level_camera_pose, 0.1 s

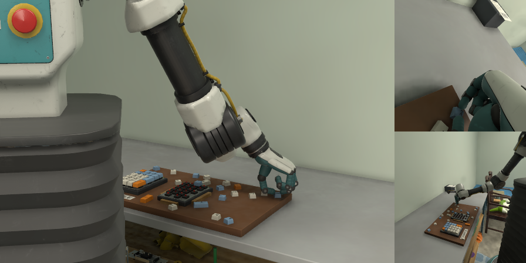R 207 463 1257, 0 100 0, 100 0 2, 4, tips 17 32 107, 18 58 108, 7 44 72, -9 40 64, -21 39 58. Base. Camera 485, 0 22 97, 100 1 0
R552616564500600500600500502004t500500500i500500500m500500500r500500500l500500500 B500500500

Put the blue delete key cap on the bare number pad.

R551613564500600500600500508003i500498499
